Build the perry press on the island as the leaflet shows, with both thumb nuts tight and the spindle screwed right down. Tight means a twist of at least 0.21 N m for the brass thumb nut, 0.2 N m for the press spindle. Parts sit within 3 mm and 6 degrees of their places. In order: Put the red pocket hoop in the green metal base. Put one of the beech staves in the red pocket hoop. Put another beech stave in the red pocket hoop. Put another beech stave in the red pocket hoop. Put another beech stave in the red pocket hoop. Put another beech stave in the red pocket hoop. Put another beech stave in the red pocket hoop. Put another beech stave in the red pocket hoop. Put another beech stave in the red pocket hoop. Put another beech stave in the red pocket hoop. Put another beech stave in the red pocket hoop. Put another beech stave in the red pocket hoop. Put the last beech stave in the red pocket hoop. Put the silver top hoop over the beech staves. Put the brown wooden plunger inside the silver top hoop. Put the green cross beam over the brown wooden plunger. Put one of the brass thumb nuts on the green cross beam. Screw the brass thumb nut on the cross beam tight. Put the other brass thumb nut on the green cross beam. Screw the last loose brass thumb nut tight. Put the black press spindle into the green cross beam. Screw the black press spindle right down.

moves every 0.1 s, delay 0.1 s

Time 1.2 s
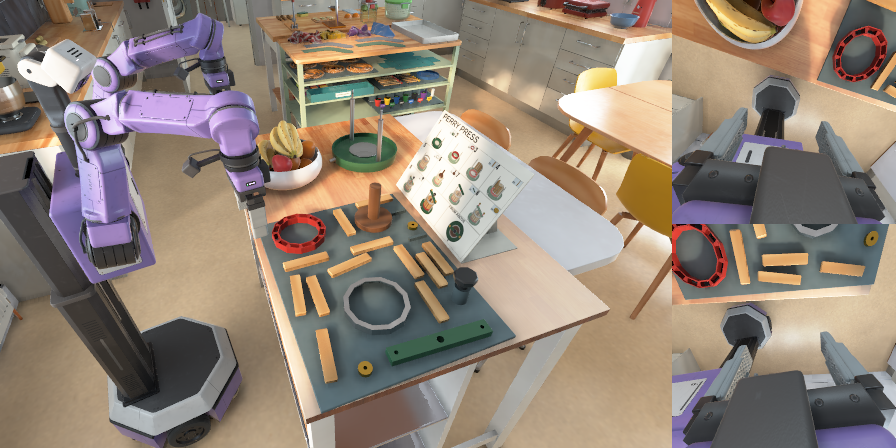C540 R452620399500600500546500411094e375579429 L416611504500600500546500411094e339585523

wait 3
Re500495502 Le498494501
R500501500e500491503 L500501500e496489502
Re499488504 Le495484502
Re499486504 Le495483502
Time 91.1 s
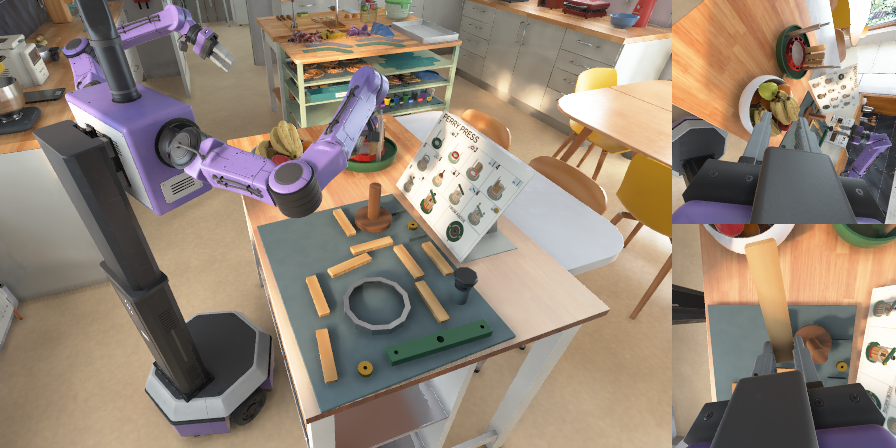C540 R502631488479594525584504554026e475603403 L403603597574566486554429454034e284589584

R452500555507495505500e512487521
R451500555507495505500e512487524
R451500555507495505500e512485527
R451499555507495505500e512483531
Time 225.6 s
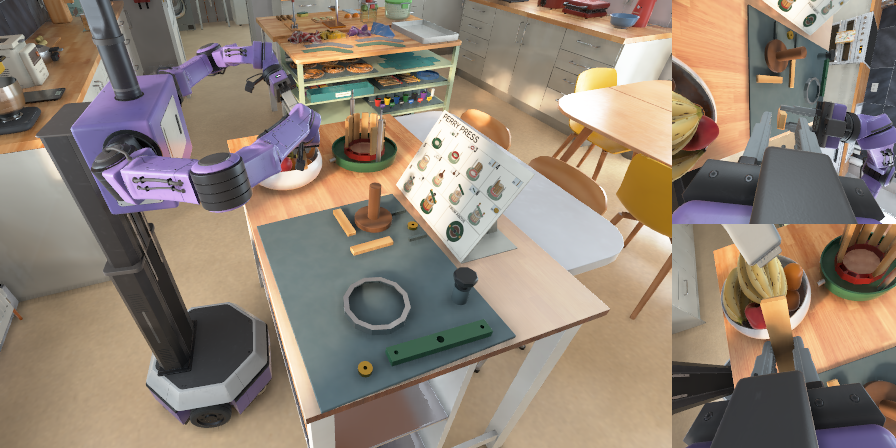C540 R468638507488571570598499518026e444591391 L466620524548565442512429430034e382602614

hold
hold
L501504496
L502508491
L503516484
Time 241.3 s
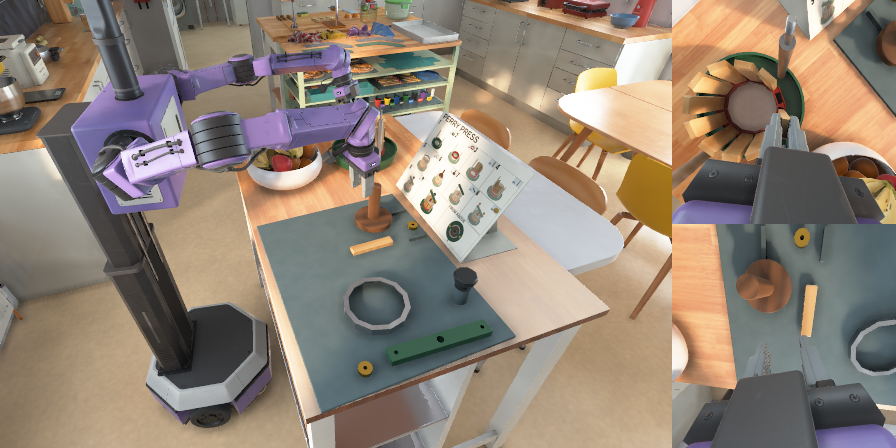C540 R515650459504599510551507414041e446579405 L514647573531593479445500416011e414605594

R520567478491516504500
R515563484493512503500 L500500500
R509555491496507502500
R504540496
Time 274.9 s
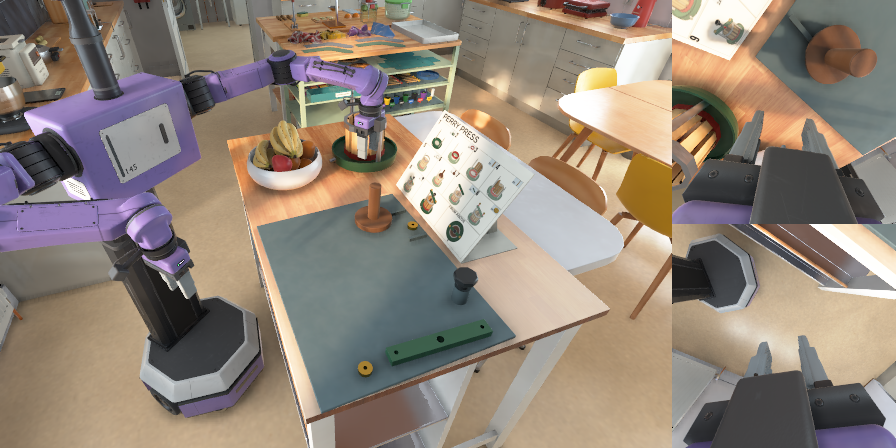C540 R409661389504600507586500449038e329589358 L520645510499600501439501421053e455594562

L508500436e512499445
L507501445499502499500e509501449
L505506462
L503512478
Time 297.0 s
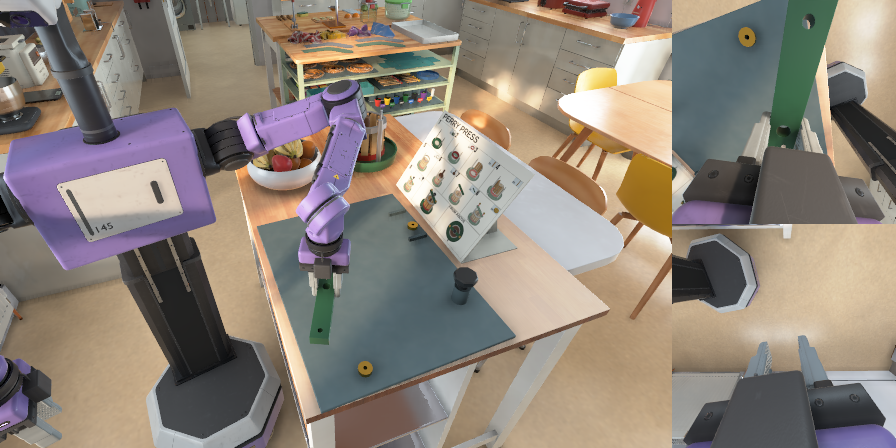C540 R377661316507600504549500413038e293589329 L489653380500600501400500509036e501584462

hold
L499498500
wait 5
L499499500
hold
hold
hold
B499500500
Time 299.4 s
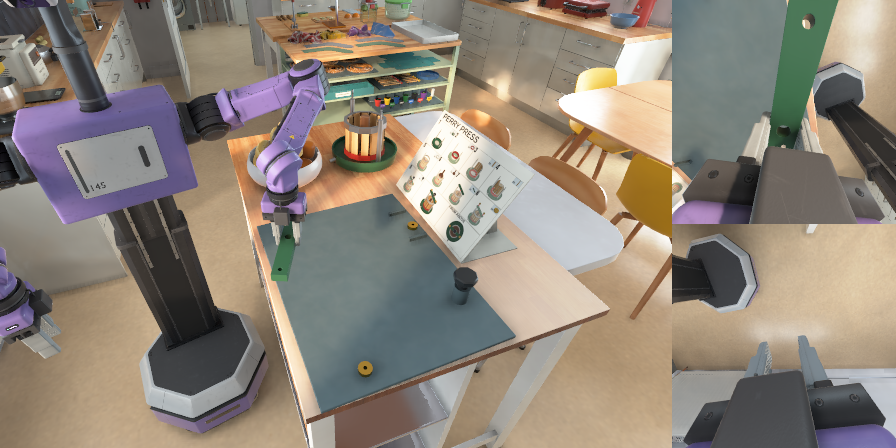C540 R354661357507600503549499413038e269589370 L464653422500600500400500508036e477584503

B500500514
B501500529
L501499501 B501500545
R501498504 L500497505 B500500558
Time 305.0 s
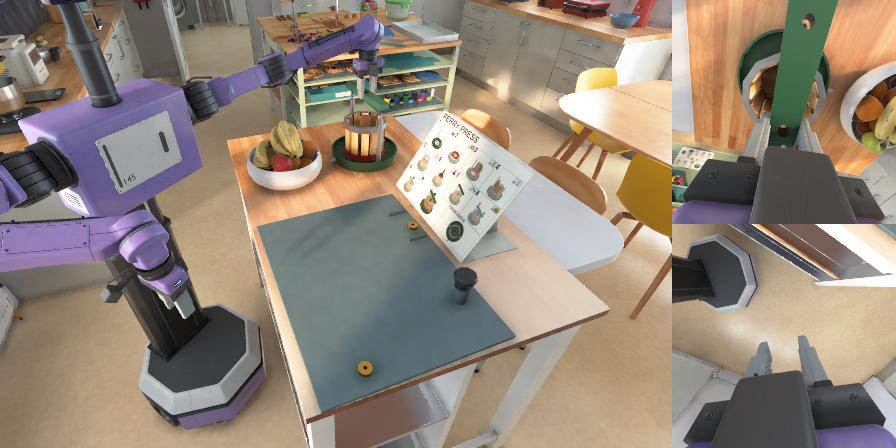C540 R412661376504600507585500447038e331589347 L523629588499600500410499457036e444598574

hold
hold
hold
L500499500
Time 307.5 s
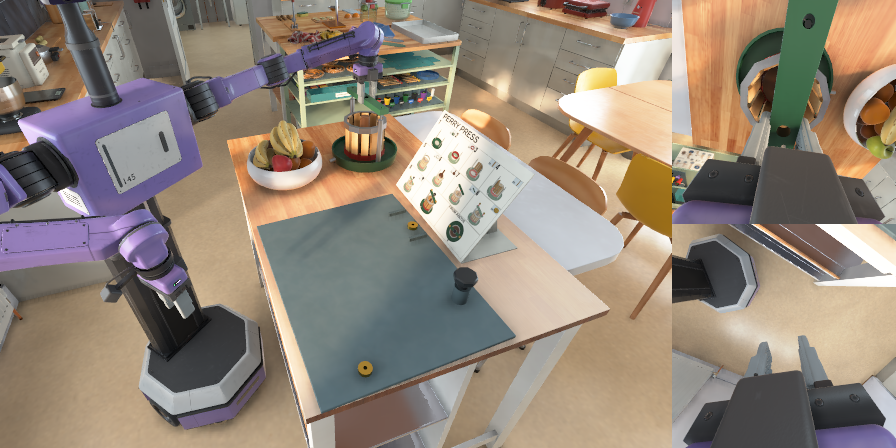C540 R412661376504600506585500447038e331589347 L523633588499600500410500457036e443600575

L491480500
L482485501
L466491505
L454495506
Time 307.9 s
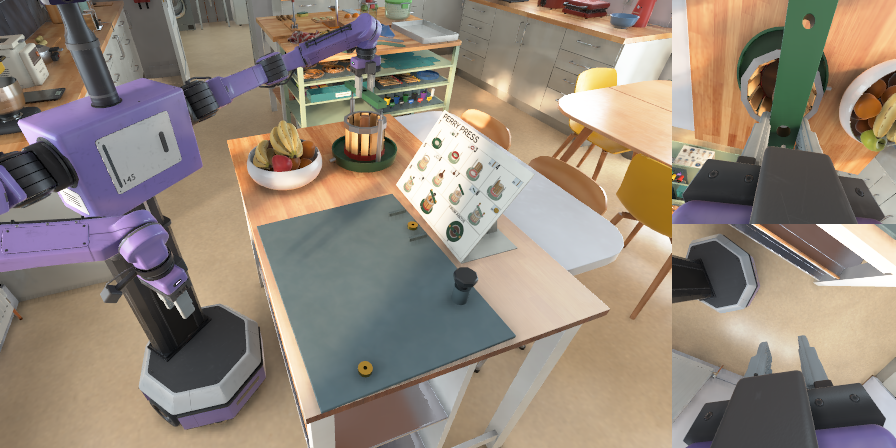C540 R412661376504600507585500447038e331589347 L520627588500600501410500457036e442599575

L454498507
L463499505499500500500
L479499502
hold
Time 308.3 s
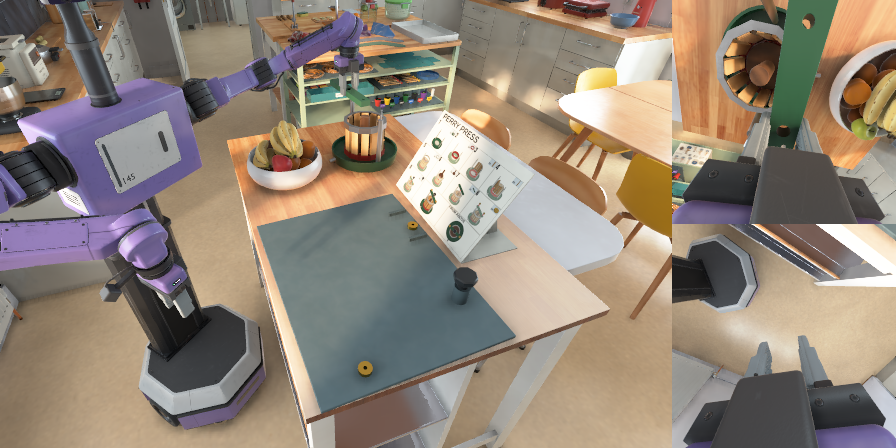C540 R411661376505600506585500447038e331589347 L506627591501600500410501457036e430606584

hold
hold
L499498500
hold
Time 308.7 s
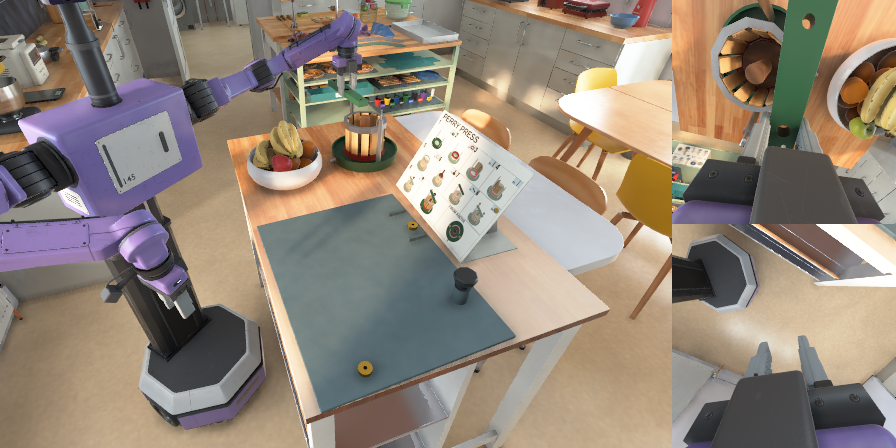C540 R412661376504600507585500447038e331589347 L505627590500600500410500457036e429607585

L503498499
L510499498
L524499496
L539500494
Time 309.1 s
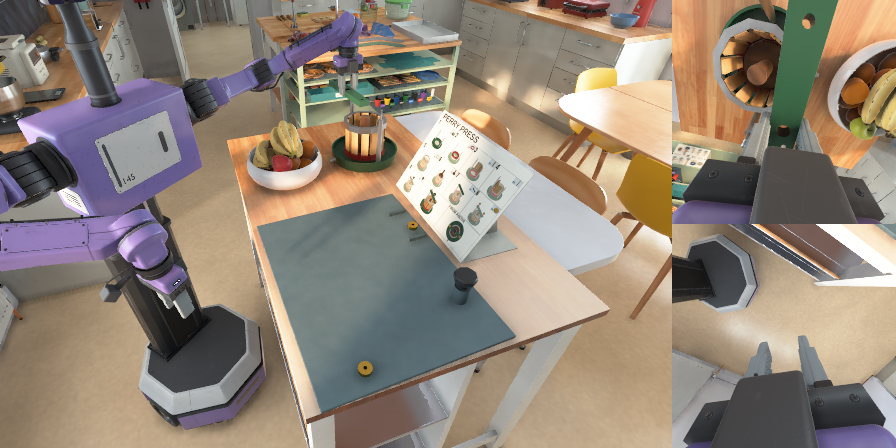C540 R411661376505600506585500447038e331589347 L507627590500600500410500457036e430606585

L544500493
L540502494501500500500
L527503496
L513503498
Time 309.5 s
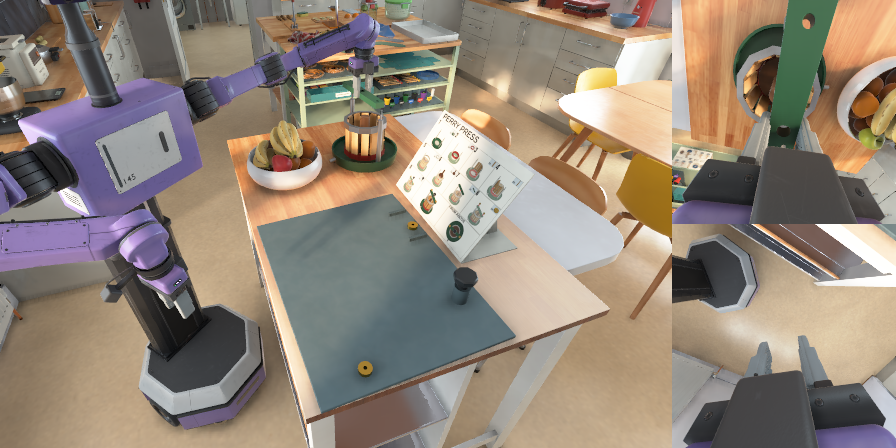C540 R412661376504600506585500447038e331589347 L521628588499600500410499457036e441600577

L504502499
hold
hold
hold
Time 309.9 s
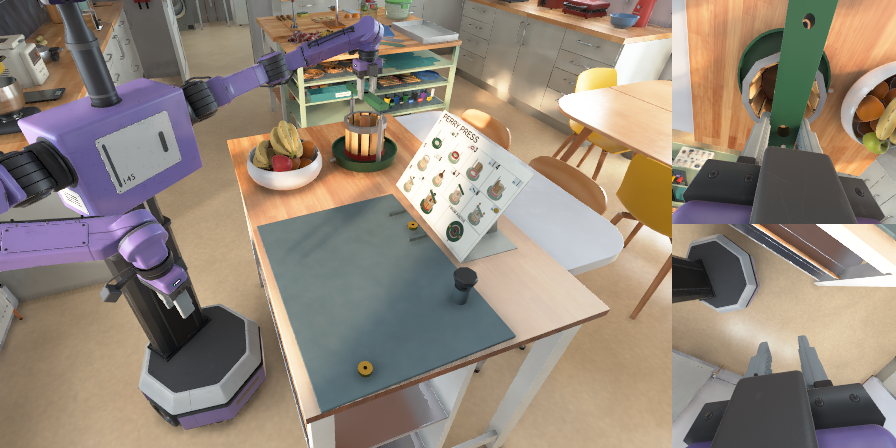C540 R411661376505600506585500447038e331589347 L523629588499600500410499457036e444598574

hold
hold
L500499499
L500500499
L500503499
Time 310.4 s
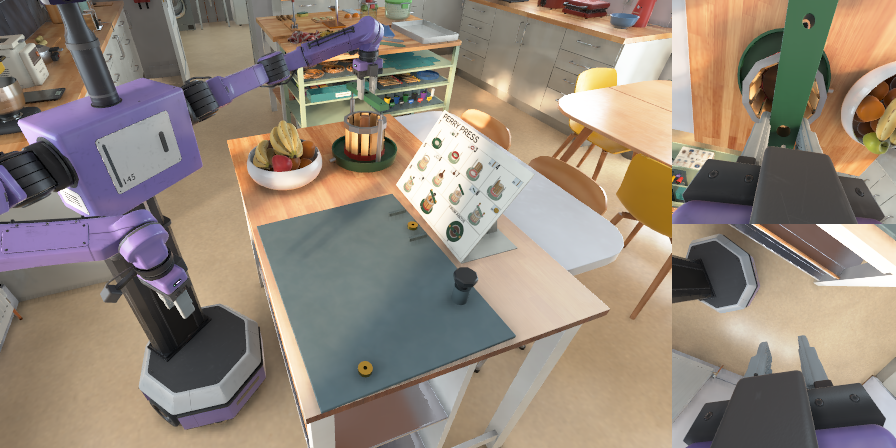C540 R412661376504600506585500447038e331589347 L523630588499600500410499457036e444598574

L500504499
L499505499
L499505500
L499505500
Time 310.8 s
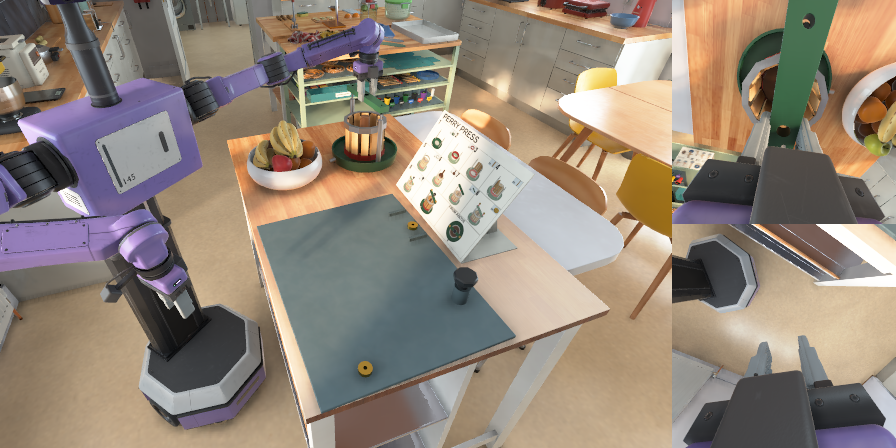C540 R412661376504600506585500447038e331589347 L523631588499600500410499457036e444599574

L499505500
L499505499
L499505499
L499505499
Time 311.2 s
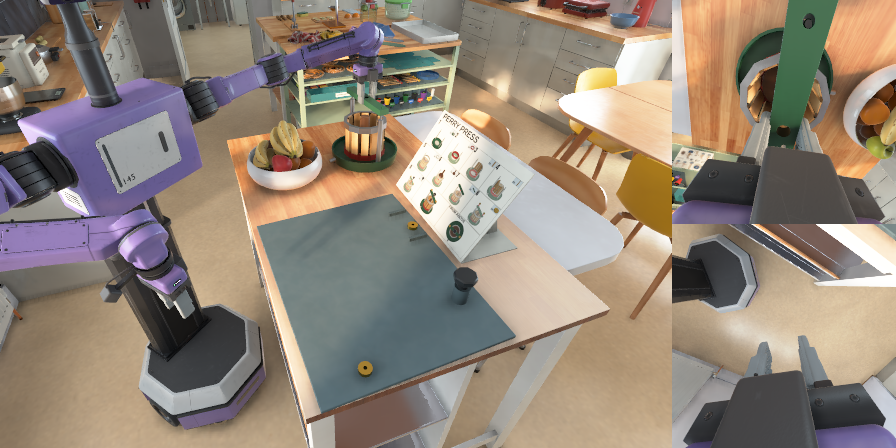C540 R412661376504600506585500447038e331589347 L523634588499600500410499457036e443599575

L499505499
L499505500
L499505500
L499505500
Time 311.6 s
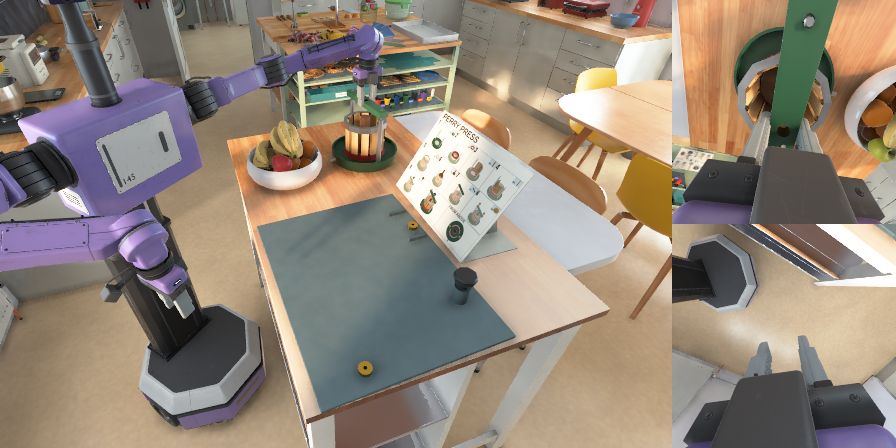C540 R412661376504600506585500447038e331589347 L523636588499600500410499457036e442600575

L499505500
L499504499
L500503499
hold
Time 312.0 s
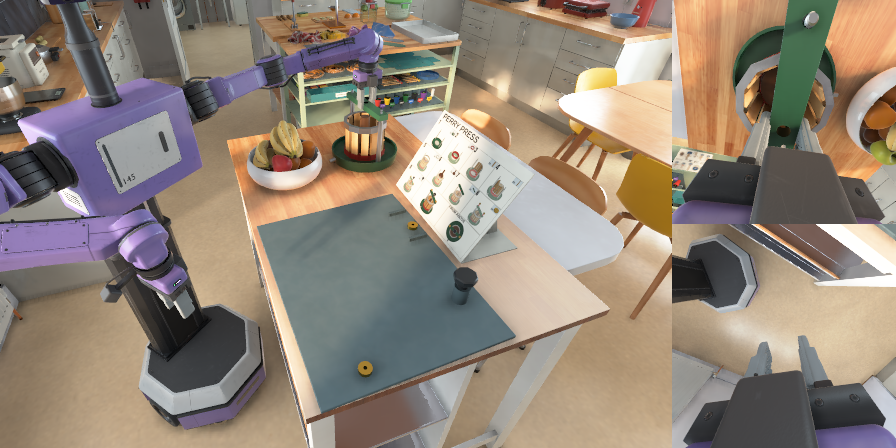C540 R412661376504600506585500447038e331589347 L523639588499600500410499457036e442601576

hold
hold
L499501500500499500514
L499501500500499500511
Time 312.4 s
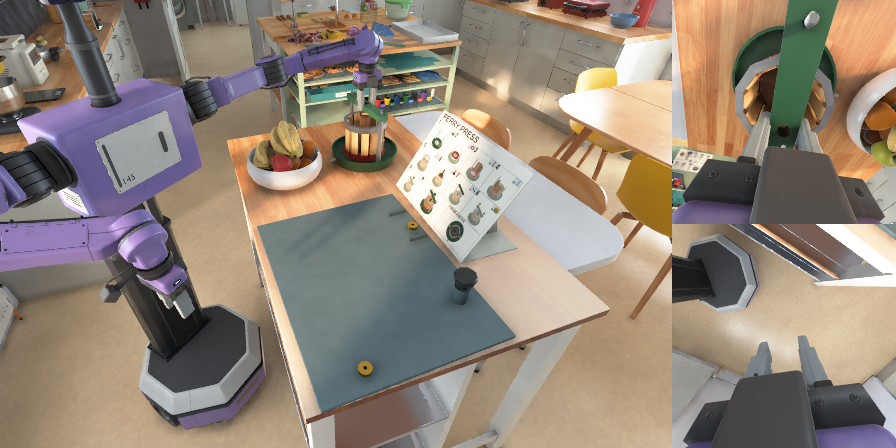C540 R411661376505600506585500447038e331589347 L523639588499600500410500457036e442601576

L499501500
hold
hold
L500498500
L500495500
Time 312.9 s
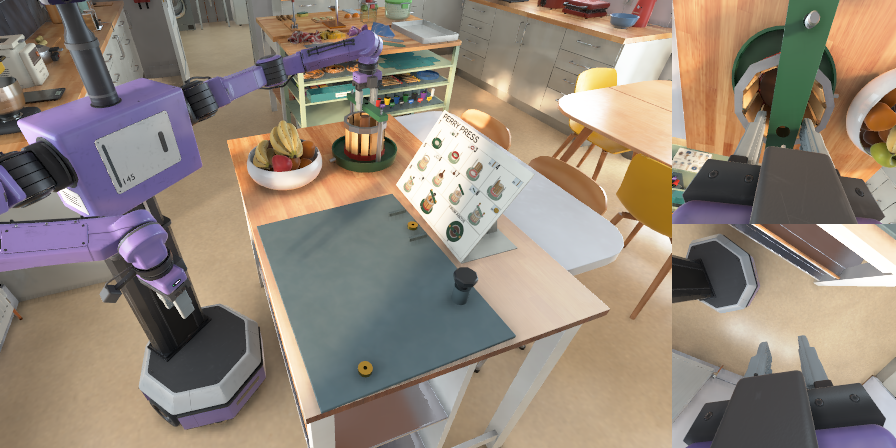C540 R411661376505600507585500447038e331589347 L523640588499600500410500456047e442601576

L499487498
L498481496500499500500
L493482485500495500500
L488489472500490500500
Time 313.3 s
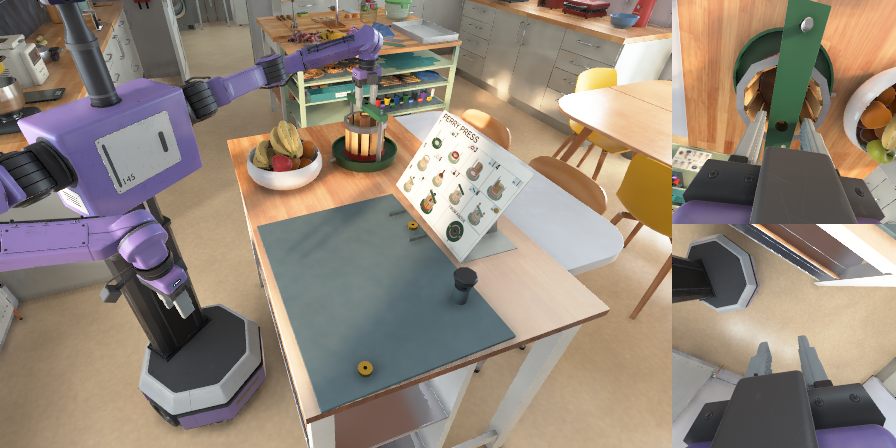C540 R411661376505600507585500447038e331589347 L523635587499600500410500456047e442600576

L481496457500485500500
L476499446500481500500
L472500439500478500500
L471500436499477500500
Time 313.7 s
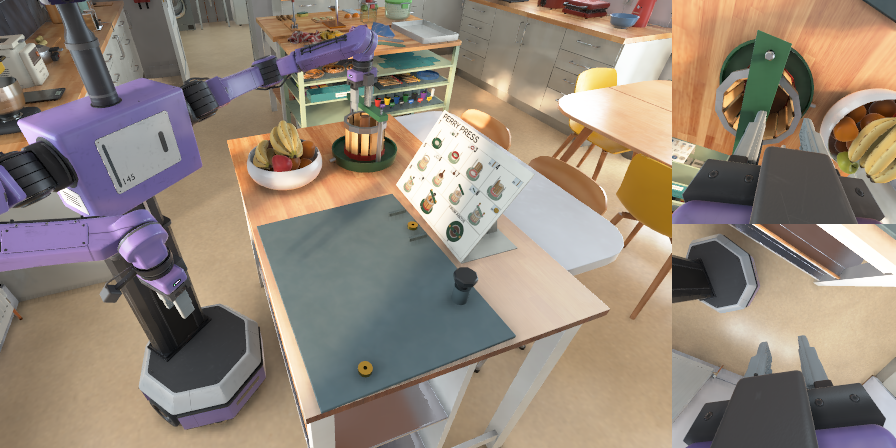C540 R411661376504600507585500447038e331589347 L517634573500600501419501441047e437603580

L471500435499477501500
L471500435499477501500
L471500435499477501500
L471500435499477501500
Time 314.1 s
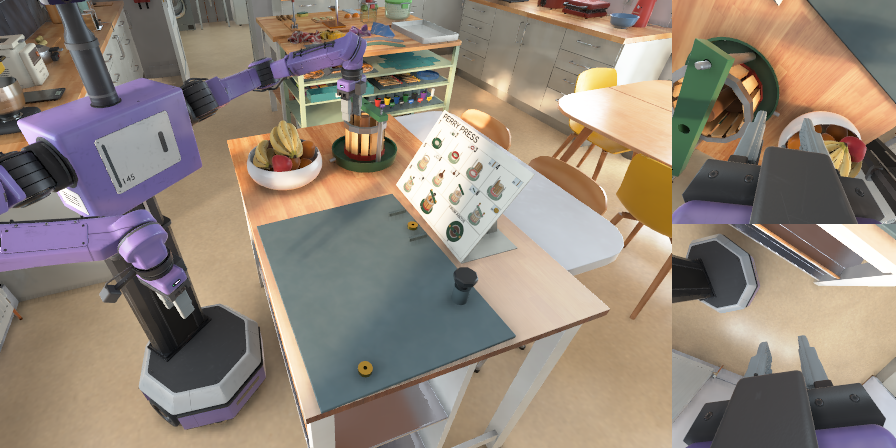C540 R411661376504600507585500447038e331589347 L507633552501600501438501422047e434605582

L471500435499477501500
L471501435499477501500
L471507435499477501500
L471515435499477500500
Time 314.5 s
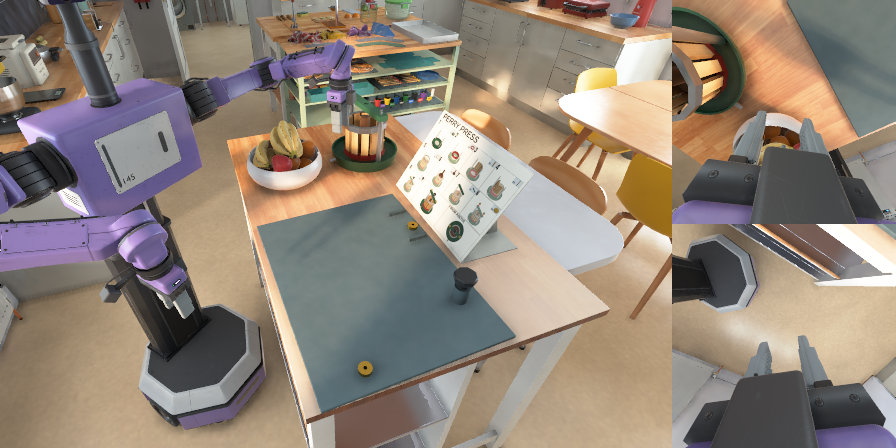C540 R411661376505600506585500447038e331589347 L498633530500600501461501408047e435604581

L472527439499478500500
L474538444499480500500
L477546448499481501500
Re500500500 L478550451499482501500e518502484
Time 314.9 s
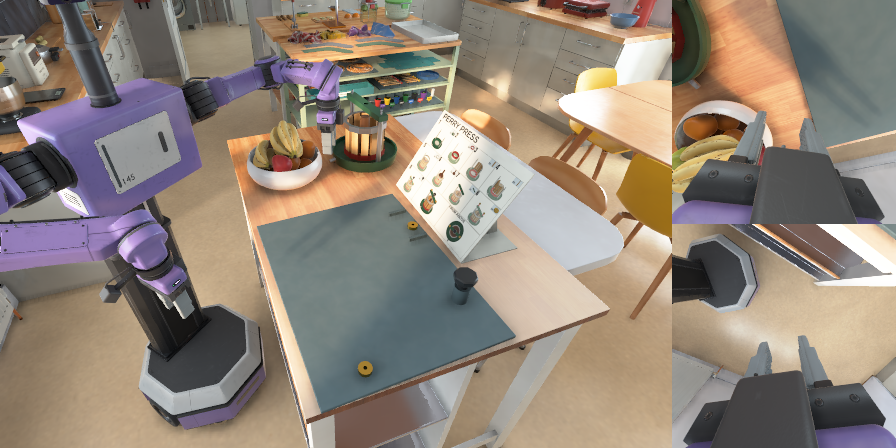C540 R411661376505600506585500447038e331589347 L489643510501600501485501401047e440602578

L478552451499483500500
L478552452499483500500
L480548455499484500500
L482542461499486500500
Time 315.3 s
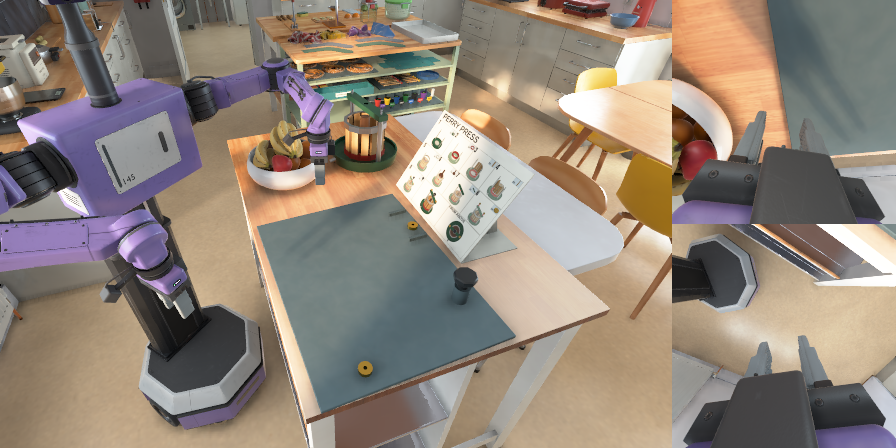C540 R411661376505600506585500447038e331589347 L482660494500600501505501400047e447602571

L487530473499491499500
L493517485499495499500
hold
hold
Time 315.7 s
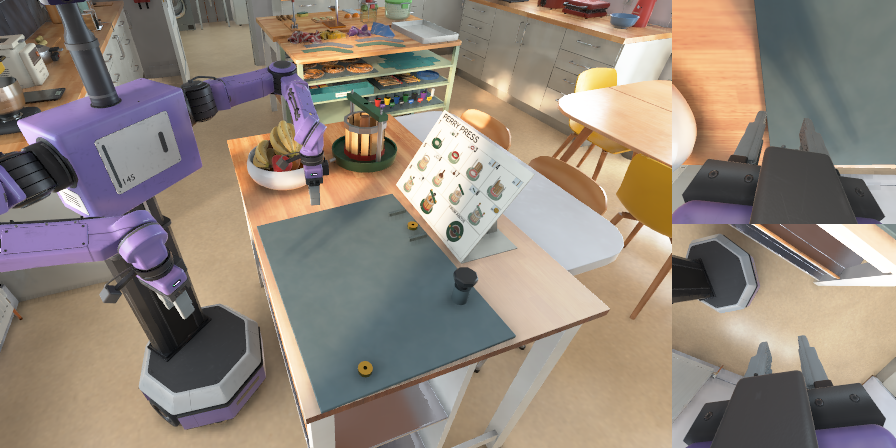C540 R411661376505600507585500447038e331589347 L478669485500600501515501401047e452603564

hold
hold
hold
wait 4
B500500497
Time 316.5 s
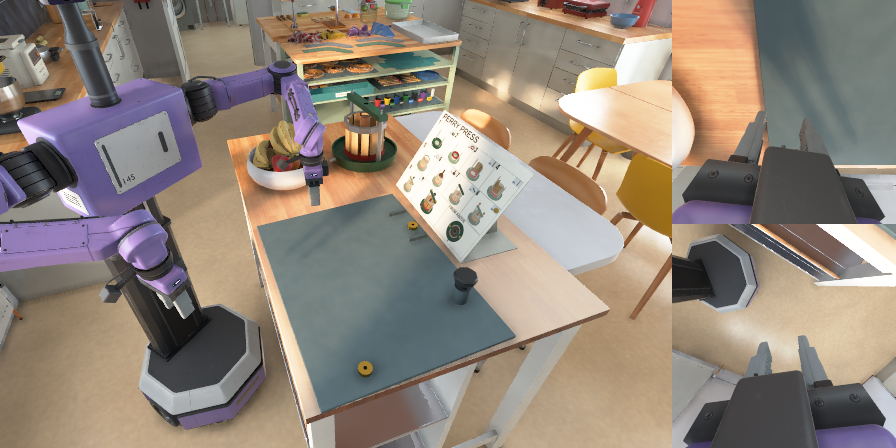C540 R411661376505600507585500447038e331589347 L478669485500600500515500401047e452603564

B500500485
L500500500 B500500468
R499500499 L500500499 B500500450
R498500498 L499500498 B500500438
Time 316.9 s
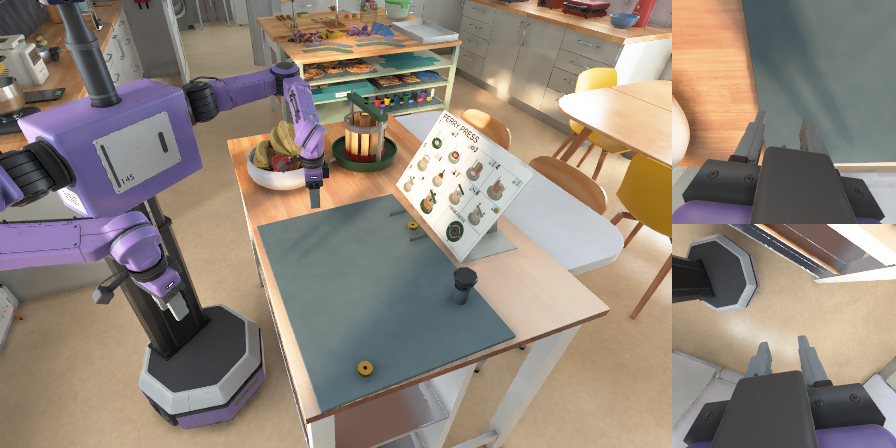C540 R407661374505600506583500444038e326589347 L478669480500600500511500401047e455603560

L499500497 B500500431
R498500499 B500500431
B500500436
B500500446
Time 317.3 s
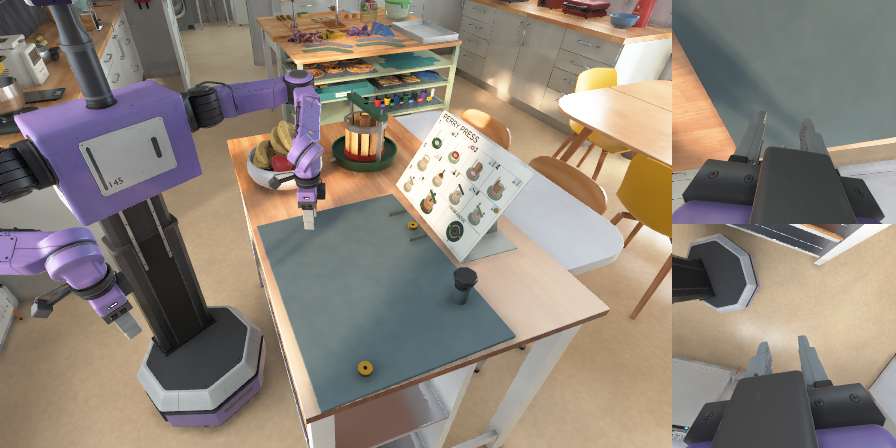C540 R386661363506600505571500429038e301589353 L476669455500600500493500400047e469603538

B500500461
R501500501 L501500502 B500500479
R502500501 B505500493
B518500500
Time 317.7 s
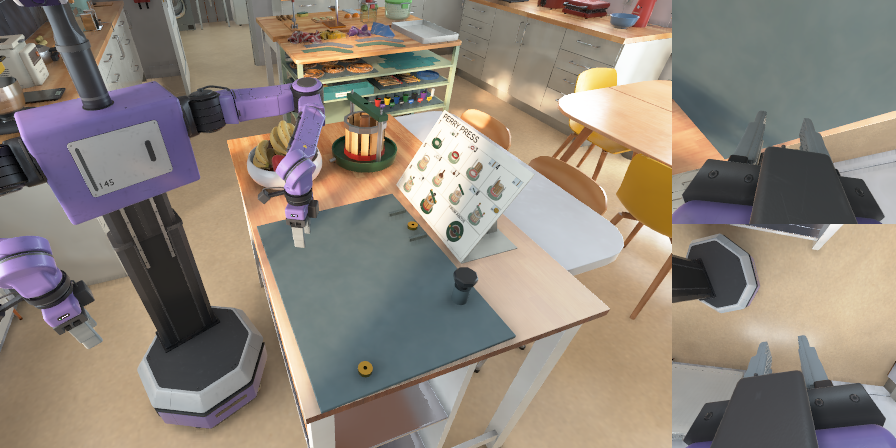C540 R372661359507600505562500421038e286589360 L472669439501600500481501402047e475603523

R503500500 B535500501
R504502496 L503502497 B547500501
B549500500
B543500500
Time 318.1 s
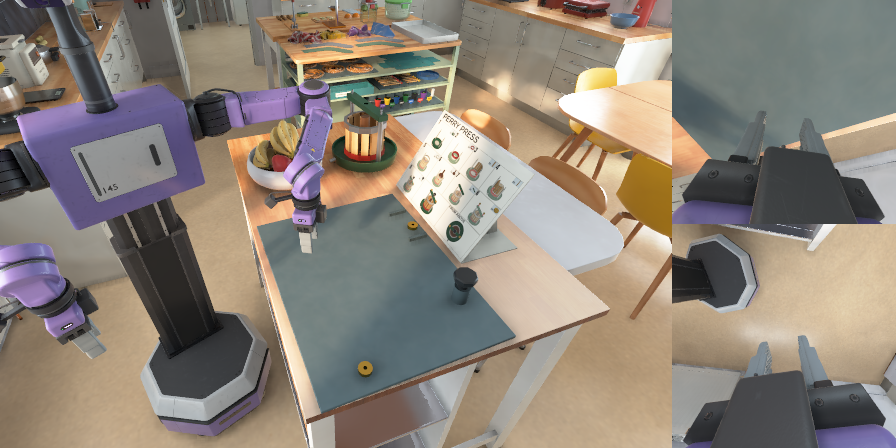C540 R379660351507600504562499421038e294589350 L479669431501600500481500402047e482603514

B530500500
B513500502
B501500512
B498500528
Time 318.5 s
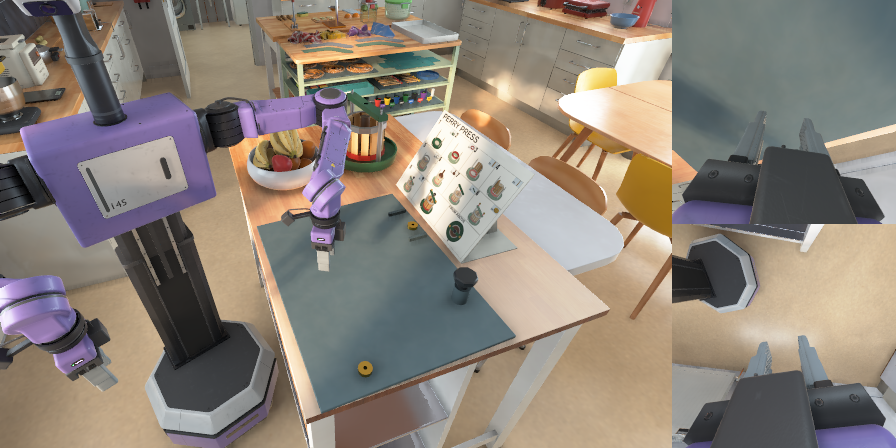C540 R389662339506600505562500421038e302589340 L488670419500600501481501402047e490603503

R500499502 B499500546
R504501499 L503502500 B500500559
B500500567
B501500570
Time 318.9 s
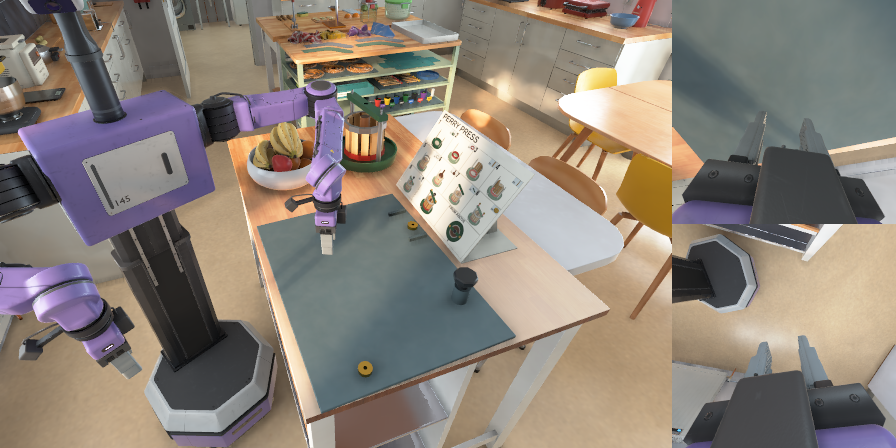C540 R401661344506600505570499429038e316589334 L491669435501600500492500400047e484603518

R499499502 B500500568
B500500561
B500500548
B500500532
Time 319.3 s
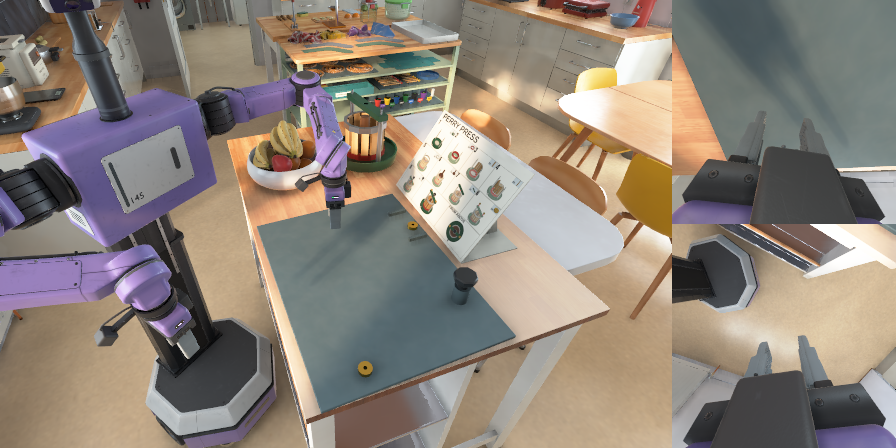C540 R423661354505600506583500444038e341589328 L493669461500600500511500401047e471603541

R500500498 L501500498
R498500498 L500499497
L499499498
hold
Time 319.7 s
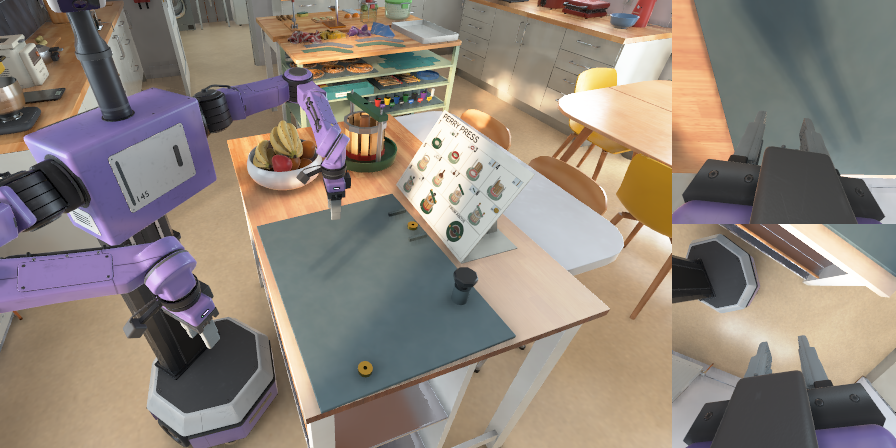C540 R429661358504600507586500449038e349589327 L493669469500600500517500401047e466603547

hold
hold
L508500501
L517500502
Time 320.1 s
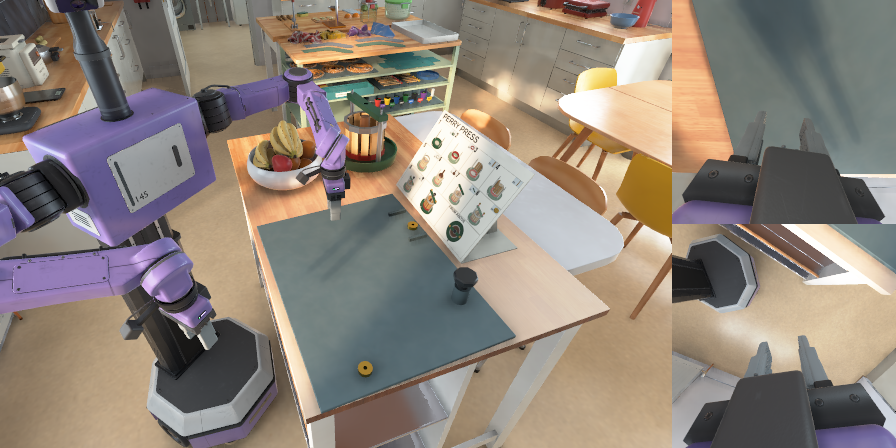C540 R428661357504600507586500448038e348589327 L493669468500600500517500401047e466603547

L534499503
L549500505
L561500506
L567500507
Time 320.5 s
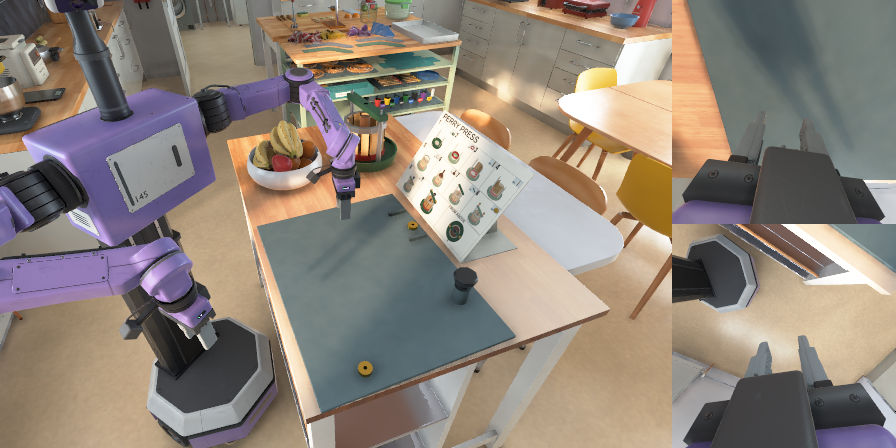C540 R428661357505600507586499448038e348589327 L505669469500600500517500401047e469603543

L569500507e515501474
L570500507e517504468
L569500507e518506463
L569500507
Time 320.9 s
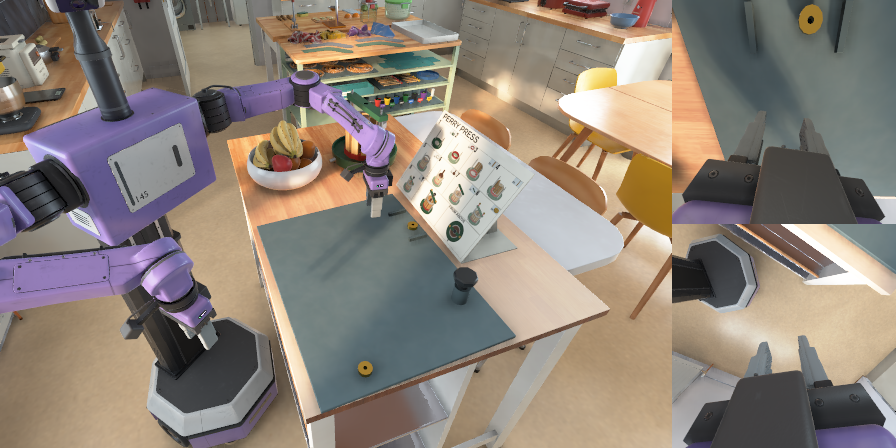C540 R428661357505600507586499448038e348589327 L525669471499600500517500401047e473603536

L565500506
L558503506
L542511504
L526519503500500499500
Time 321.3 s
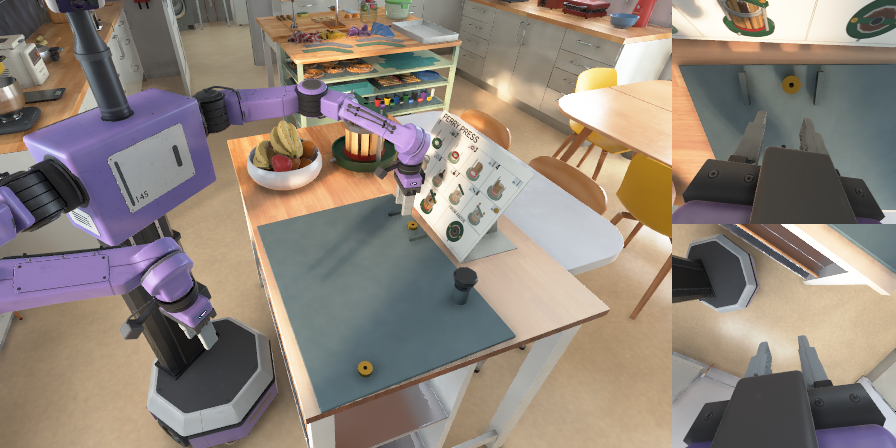C540 R428661357504600506586500448038e348589327 L547670473499600500517500401047e478605520

L513520502
L506515501
L502508501
L500504500
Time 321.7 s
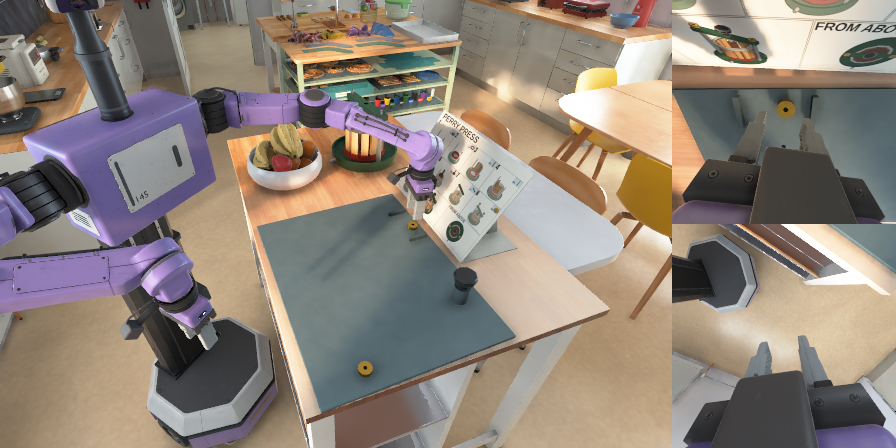C540 R428661357504600507586500448038e348589327 L554675474499600500517500401047e480608512

hold
hold
hold
L500500499500503500497
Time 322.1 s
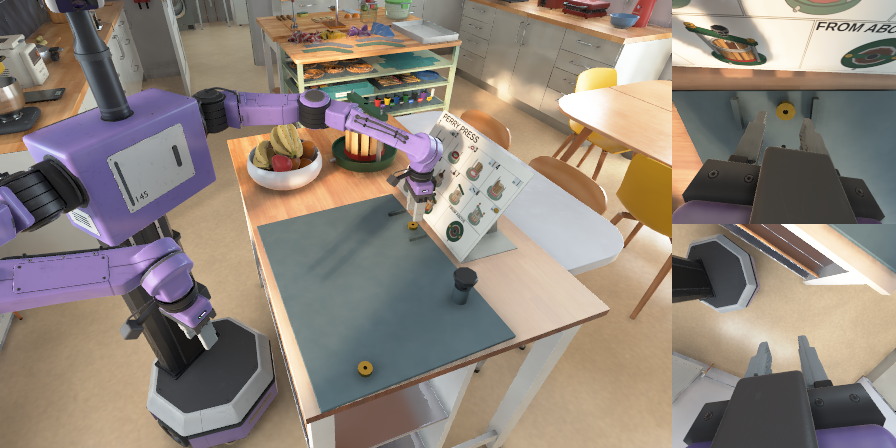C540 R428661357504600507586500448038e348589327 L554676474500600500517500401047e480608512

L499501498500505500497
L499505497500508500500
L499511498500508500500
L499521498500506500500
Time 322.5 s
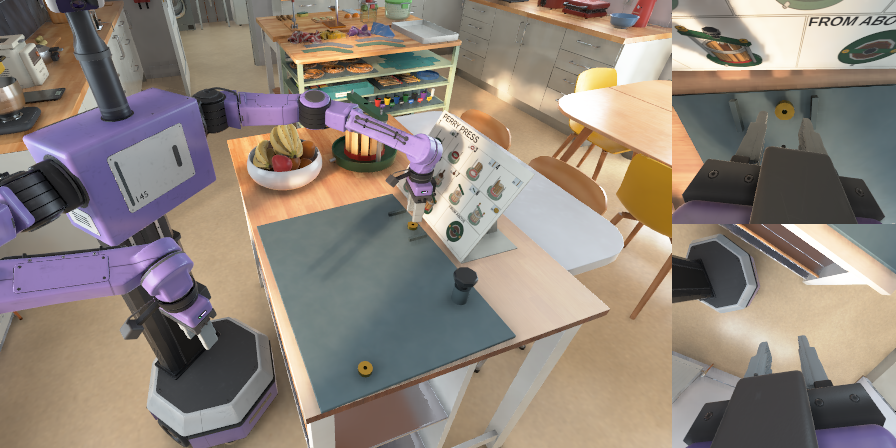C540 R428661357504600507586500448038e348589327 L554677473500600500511500401044e480608511

L500528499e498515495
L500529500
L500523500
L500513500
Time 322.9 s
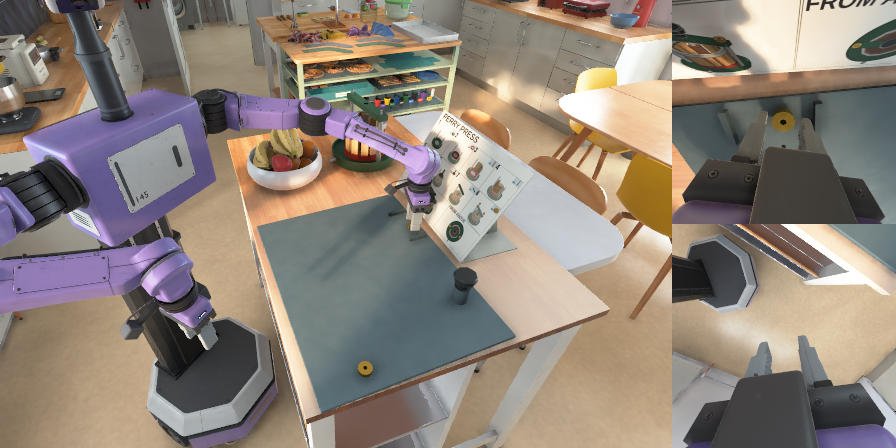C540 R428661357504600507586500448038e348589327 L553686473500600500507500400044e480613509

hold
hold
hold
L500500501500500500460
